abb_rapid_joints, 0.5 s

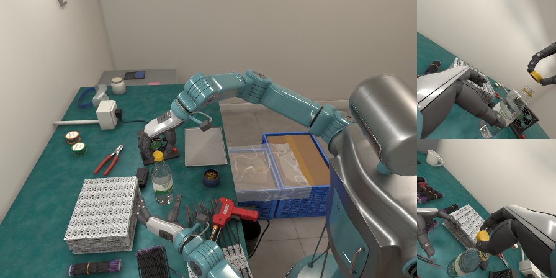R joints 125 36 -81 84 -108 74 -137, 699 -170 253, 14 5 -99, 98 14 14, 24, tips 15 26 124, 24 64 125, 6 66 125. L joints 73 12 -55 79 42 -18 93, 700 -101 135, 8 -99 -10, -100 -8 -1, 92, tips 15 7 125, 21 -100 125, 4 -101 125. Torso joints 114. Camera 602 406 780, -6 -77 -64, -100 7 1
T_ROB_R: MoveAbsJ [124.8,35.8,-80.8,84.2,-107.8,74.5,-137.4], vmax, fine, tool0;
T_ROB_R: g_MoveTo 24.3;
T_ROB_R: Set_thumb [14.6,25.9,124.1];
T_ROB_R: Set_index [23.8,64.0,125.0];
T_ROB_R: Set_middle [6.5,66.3,125.3];
T_ROB_L: MoveAbsJ [72.5,12.5,-55.4,78.9,42.2,-17.7,93.0], vmax, fine, tool0;
T_ROB_L: g_MoveTo 92.3;
T_ROB_L: Set_thumb [15.4,6.9,124.5];
T_ROB_L: Set_index [21.1,-100.2,125.5];
T_ROB_L: Set_middle [4.2,-100.7,125.2];
Set_torso [114.1];

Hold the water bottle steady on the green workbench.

T_ROB_R: MoveAbsJ [123.3,34.2,-78.2,67.5,-94.2,76.5,-167.7], vmax, fine, tool0;
T_ROB_R: g_MoveTo 9.1;
T_ROB_R: Set_thumb [16.6,40.4,120.6];
T_ROB_R: Set_index [22.8,57.5,123.5];
T_ROB_R: Set_middle [6.5,59.3,122.3];
T_ROB_L: MoveAbsJ [71.1,2.8,-55.3,67.6,40.3,-8.8,91.6], vmax, fine, tool0;
T_ROB_L: g_MoveTo 92.0;
T_ROB_L: Set_thumb [15.4,7.2,124.1];
T_ROB_L: Set_index [21.1,-99.5,125.8];
T_ROB_L: Set_middle [4.1,-101.2,125.3];
